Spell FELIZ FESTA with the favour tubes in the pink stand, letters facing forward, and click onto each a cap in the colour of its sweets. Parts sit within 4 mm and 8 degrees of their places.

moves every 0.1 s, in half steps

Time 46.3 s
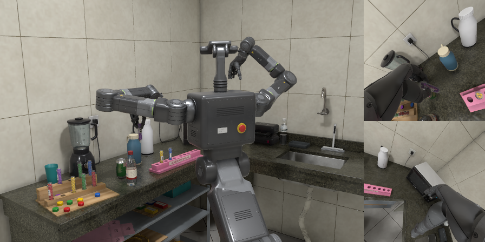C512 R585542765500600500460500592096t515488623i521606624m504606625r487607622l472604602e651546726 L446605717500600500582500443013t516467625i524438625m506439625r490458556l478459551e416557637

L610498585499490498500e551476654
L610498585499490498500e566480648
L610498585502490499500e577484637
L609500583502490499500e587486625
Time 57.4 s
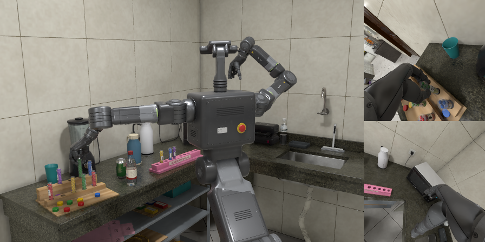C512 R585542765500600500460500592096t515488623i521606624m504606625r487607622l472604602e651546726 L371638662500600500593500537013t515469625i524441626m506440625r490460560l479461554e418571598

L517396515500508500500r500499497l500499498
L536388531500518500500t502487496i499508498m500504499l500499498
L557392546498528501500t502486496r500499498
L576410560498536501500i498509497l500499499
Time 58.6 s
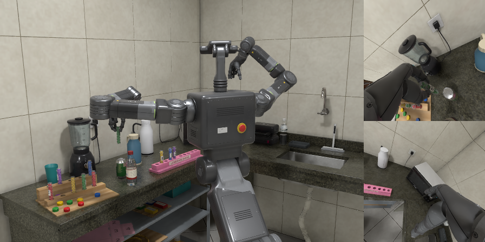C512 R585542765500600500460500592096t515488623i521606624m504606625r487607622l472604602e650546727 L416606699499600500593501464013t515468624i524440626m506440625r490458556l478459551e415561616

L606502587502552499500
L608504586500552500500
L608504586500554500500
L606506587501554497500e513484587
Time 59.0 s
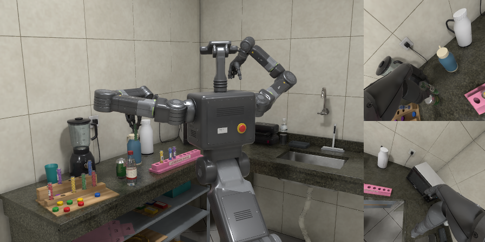C512 R585542765500600500460500592096t515488623i521606624m504606625r487607622l472604602e650546727 L440607718499600499571500429013t515468624i524440626m506440625r490458556l478459551e415557634

L606508587501552497500e521482591
L605510585502552499500e526490593
L605512585502552499500e530498591
L603512586502552499500e536498591
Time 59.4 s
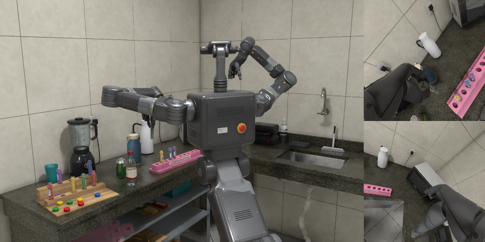C512 R585542765500600500460500592096t515488623i521606624m504606625r487607622l472604602e650546727 L462609736500600499540500409013t515468624i524440626m506440625r490458556l478459551e420554652

L603518586502552499500
L603522584502550499500
L603526584502552499500
L600530583502550499500e557520583
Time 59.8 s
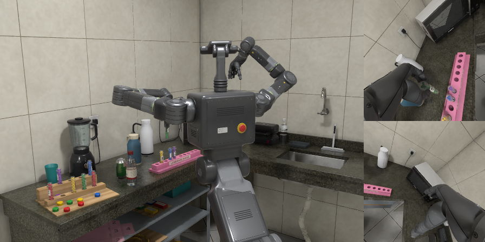C512 R585542765500600500460500592096t515488623i521606624m504606625r487607622l472604602e650546727 L483614753499600499505499400013t515468624i524440626m506440625r490458556l478459551e430557671

L599538581502550499500e566524583
L597548580502548499500
L591560576502546499500
L578570566502540499500
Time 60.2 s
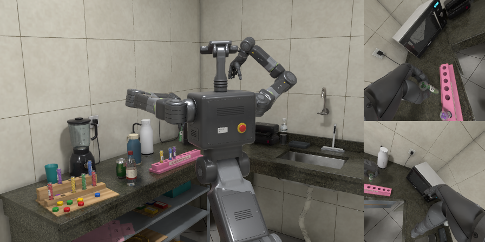C512 R585542766500600500460500592096t515488623i521606624m504606625r487607622l472604602e650546727 L503623769499600499472499404013t515468624i524440626m506440625r490458556l478459551e444564687

L559580552502532499500
L538576534502520499500
L516562517502510499500e527540515
L502540506502504499500e513522506
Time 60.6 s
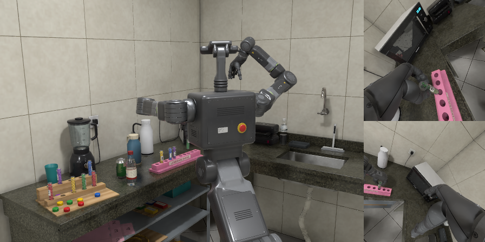C512 R585542766500600500460500592096t515488623i521606624m504606625r487607622l472604602e650546727 L513638777500600499456499410013t515468624i524440626m506440625r490458556l478459551e455575695

hold
L497502497
hold
hold
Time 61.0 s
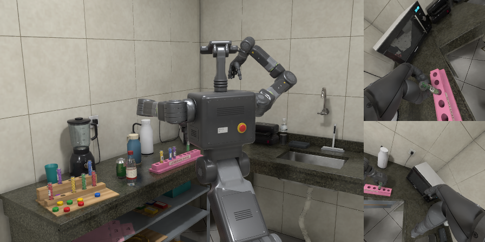C512 R585542765500600500460500592096t515488623i521606624m504606625r487607622l472604602e650546727 L513641777500600500456500410013t515468624i524440626m506440625r490458556l478459551e455576695

hold
hold
L497498497
L496496495
L496496495
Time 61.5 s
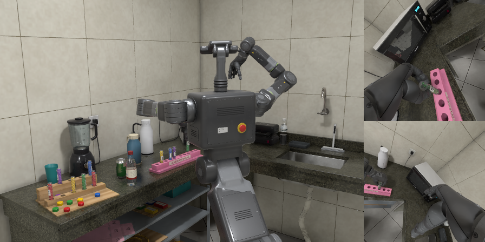C512 R585542765500600500460500592096t515488623i521606624m504606625r487607622l472604602e650546727 L512641777500600500456500410013t515468624i524440626m506440625r490458556l478459551e455576695

Li498510496r499499500
hold
hold
L500504496502496499500
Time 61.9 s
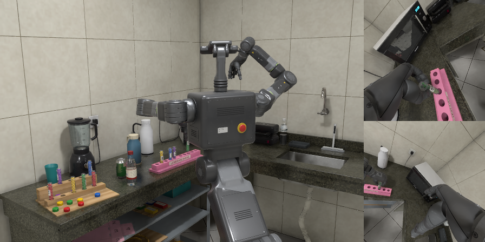C512 R585542765500600500460500592096t515488623i521606624m504606625r487607622l472604602e650546727 L512641777500600500456500410013t515469624i523441625m506440625r489457556l478458551e454576694

L500510496502492499500
L500516494500490500500
L500520496500490500500
L500528496
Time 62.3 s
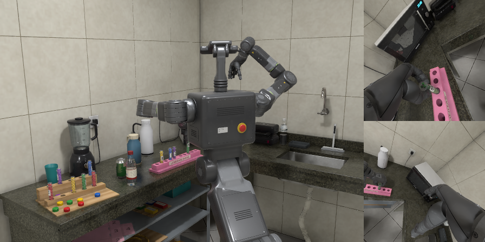C512 R585542765500600500460500592096t515488623i521606624m504606625r487607622l472604602e650546727 L512644777500600500461500408013t515469624i523441625m506440625r489457556l478458551e455577694

L501532497
L499530498
L499526496
L499516496
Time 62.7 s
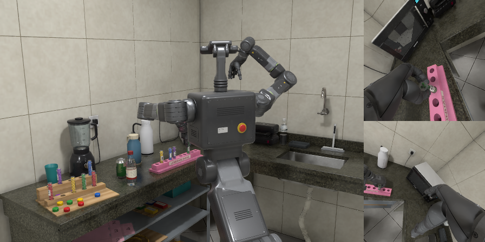C512 R585542766500600500460500592096t515488623i521606624m504606625r487607622l472604602e650546727 L513651777500600500462500407013t515469624i523441625m506440625r489457556l478458551e456581695

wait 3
L499500498t501493498i499505498m500502499
Lt500501500i500501500m500501500
L499502496i500499500m500499500
Lt500501500i500498500m500498500
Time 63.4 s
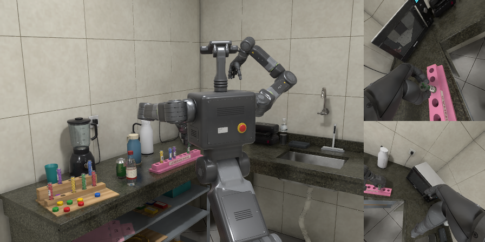C512 R585542765500600500460500592096t515488623i521606624m504606625r487607622l472604602e650546727 L513651777500600500462500407016t514471625i524440626m506440625r489457556l478458551e456582695

Lt500501500i500498500m500497500
L499494498t500502500i500497500m500497500
L499476498t500507500i500491500m500492500r500502503l500501503e499482503
L499456496i500491500m500492500r501503504e494470500
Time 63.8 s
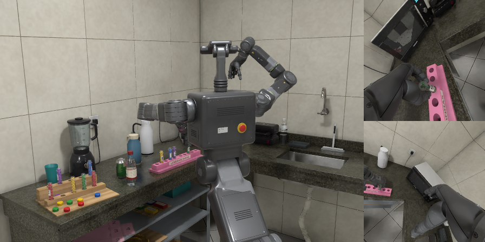C512 R585542766500600500460500592096t515488623i521606624m504606625r487607622l472604602e650546727 L513651777500600500462500407023t514473625i524435625m506435625r489458557l478459552e456581695

L493436492500498500500t501505500r500502507l501502506e485460495
L481426484499494498500i500498500r500501505e473456487
L453432463500484500500r500500504l500500503
L426446439500474500500l500500502
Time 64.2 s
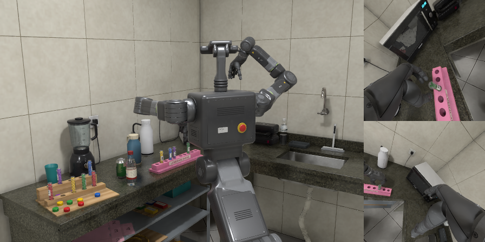C512 R585542766500600500460500592096t515488623i521606624m504606625r487607622l472604602e650546727 L509638774500600500467500406034t515478625i524429625m506429625r490460564l478461557e450572692

L404462422500466500500r500500502
L395472415499464498500r500500502e413472418
L393482411498462501500l501500501
L391484410498462501500
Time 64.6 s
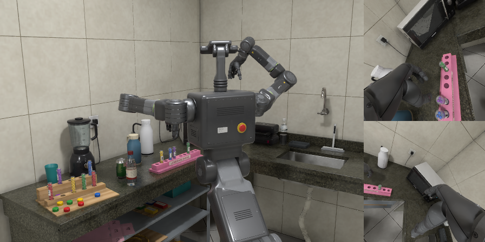C512 R585542765500600500460500592096t515488623i521606624m504606625r487607622l472604602e650546727 L489632758500600501490501400034t515478625i524429625m506429625r490460566l478461559e433567676

L391488410498462501500
L391492410500462500500e439494397
L391494410500462500500e450494397
L391496410498462501500e458496394
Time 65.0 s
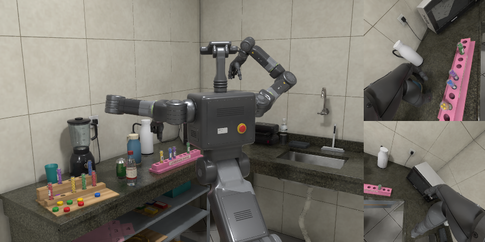C512 R585543765500600499460501592096t515488623i521606624m504606625r487607622l472604602e650547727 L467630740500600501517501401034t515478625i524429625m506429625r490460566l479461559e420566656

L390494413498462501500
L391500410497462499500
L393502411497462499500
L391498412498462501500
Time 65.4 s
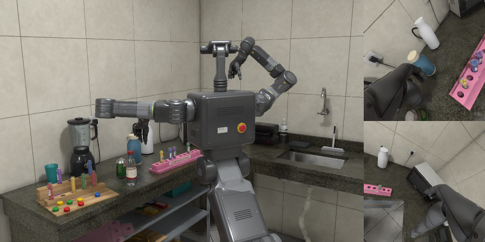C512 R585542765500600500460500592096t515488623i521606624m504606625r487607622l472604602e651546726 L448630725501600500539500408034t515478625i524429625m506429625r490460566l479461559e414567633

L391498412500462500500
L392500414500462500500
L394502413498462501500
L394502413498464501500
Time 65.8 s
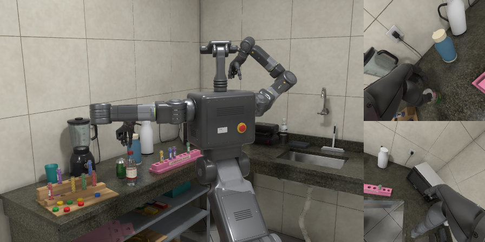C512 R585542765500600500460500592096t515488623i521606624m504606625r487607622l472604602e651546726 L423630705501600500565500424034t515478625i524429625m506429625r490460566l479461559e415570611

L392502414498462501500
L392504414500462500500
L393506416500462500500
L392508414498462501500
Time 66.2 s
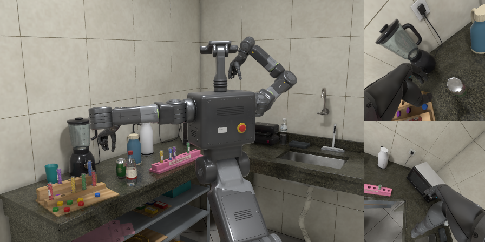C512 R585542765500600500460500592096t515488623i521606624m504606625r487607622l472604602e651546727 L401631687501600501582499443034t515478625i524429625m506429625r490460566l479461559e419571595

L402508423499466503500e521508455
Re497504503 L414512431499470503500e516512464
L436514448500478500500
L459512467500484500500
